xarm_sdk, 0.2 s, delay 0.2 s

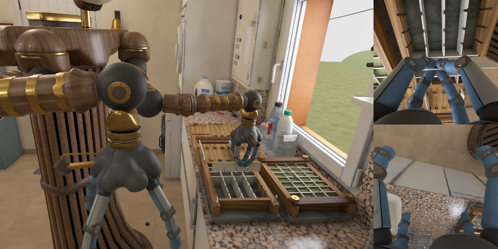R 615 -469 323, 0 0 -100, 0 100 0, 195, tips 0 -110 179, 109 0 179, 0 109 179, -109 0 179. L 696 199 163, -1 1 -100, -29 -96 0, 7, tips 0 13 178, 13 1 178, -1 -13 178, -13 0 179. Base. Camera 895 -788 697, -41 84 -35, 89 45 4
right.set_servo_cartesian([615.4, -469.3, 322.6, 180.0, -0.1, 180.0])
right.set_gripper_position(850)
right.move_thumb(0.0, -109.6, 178.9)
right.move_index(109.4, 0.0, 179.0)
right.move_middle(0.0, 109.4, 179.0)
right.move_ring(-109.4, 0.0, 179.0)
left.set_servo_cartesian([696.4, 198.5, 163.3, -179.9, 0.8, -16.7])
left.set_gripper_position(31)
left.move_thumb(0.0, 13.5, 178.1)
left.move_index(12.7, 0.5, 178.3)
left.move_middle(-0.9, -13.3, 177.9)
left.move_ring(-13.1, -0.4, 178.7)
base.move(0.0, 0.0, 0.0)

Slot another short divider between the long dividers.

right.set_servo_cartesian([615.6, -469.0, 322.9, 180.0, 0.0, 180.0])
left.set_servo_cartesian([706.7, 180.3, 138.3, -180.3, 0.7, -13.7])
left.set_gripper_position(0)
left.move_thumb(0.0, 8.4, 175.3)
left.move_index(5.7, -2.1, 174.4)
left.move_middle(0.2, -5.6, 173.6)
left.move_ring(-4.1, 2.3, 173.7)
base.move(0.0, 0.1, 0.0)
